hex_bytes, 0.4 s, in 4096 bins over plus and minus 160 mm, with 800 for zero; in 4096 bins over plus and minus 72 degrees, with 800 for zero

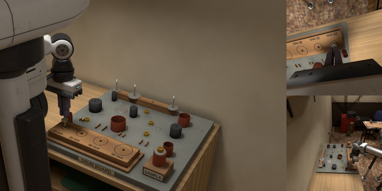R -219 543 900, 0 100 0, -88 0 47, 5. Base. Camera 1455, 3 46 89, 100 -7 0

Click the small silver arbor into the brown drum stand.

8037F5887800800800FFF800800800
